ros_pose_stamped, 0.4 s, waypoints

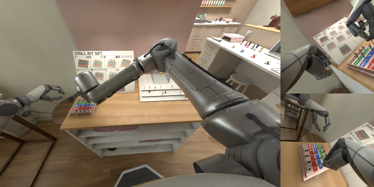R 586 208 72, 6 4 -100, 82 57 7, 0, tips 17 40 135, 18 55 136, 7 47 74, -11 44 65. L 669 382 76, 47 -33 -82, -67 47 -57, 15, tips 16 -35 134, 24 -66 136, 6 -66 135, -11 -67 131. Base. Head -14 45. Camera 134 -17 518, 68 -17 -71, -24 -97 0
right_pose: {position: {x: 0.5858, y: 0.2084, z: 0.0716}, orientation: {x: 0.462, y: 0.886, z: 0.031, w: 0.018}}
right_gripper: {position: 0.0000}
right_thumb: {thumb_x: 0.0167, thumb_y: 0.0399, thumb_z: 0.1353}
right_index: {index_x: 0.0179, index_y: 0.0553, index_z: 0.1356}
right_middle: {middle_x: 0.0072, middle_y: 0.0473, middle_z: 0.0739}
right_ring: {ring_x: -0.0109, ring_y: 0.0445, ring_z: 0.0652}
left_pose: {position: {x: 0.6693, y: 0.3820, z: 0.0759}, orientation: {x: -0.438, y: 0.847, z: -0.267, w: 0.138}}
left_gripper: {position: 0.0146}
left_thumb: {thumb_x: 0.0160, thumb_y: -0.0352, thumb_z: 0.1341}
left_index: {index_x: 0.0244, index_y: -0.0658, index_z: 0.1356}
left_middle: {middle_x: 0.0064, middle_y: -0.0661, middle_z: 0.1354}
left_ring: {ring_x: -0.0111, ring_y: -0.0669, ring_z: 0.1313}
base: {forward: 0.0000, left: 0.0000, turn_left: 0.000}
head: {pan: -0.244, tilt: 0.785}

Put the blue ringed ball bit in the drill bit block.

right_pose: {position: {x: 0.5862, y: 0.2064, z: 0.0714}, orientation: {x: 0.462, y: 0.886, z: 0.031, w: 0.018}}
right_thumb: {thumb_x: 0.0169, thumb_y: 0.0468, thumb_z: 0.1331}
right_index: {index_x: 0.0179, index_y: 0.0526, index_z: 0.1350}
right_middle: {middle_x: 0.0071, middle_y: 0.0473, middle_z: 0.0738}
right_ring: {ring_x: -0.0109, ring_y: 0.0445, ring_z: 0.0656}
left_pose: {position: {x: 0.6695, y: 0.3817, z: 0.0758}, orientation: {x: -0.438, y: 0.847, z: -0.267, w: 0.138}}
left_gripper: {position: 0.0143}
left_thumb: {thumb_x: 0.0155, thumb_y: -0.0346, thumb_z: 0.1349}
left_index: {index_x: 0.0244, index_y: -0.0660, index_z: 0.1356}
left_middle: {middle_x: 0.0063, middle_y: -0.0661, middle_z: 0.1359}
left_ring: {ring_x: -0.0112, ring_y: -0.0677, ring_z: 0.1314}
head: {pan: -0.242, tilt: 0.784}
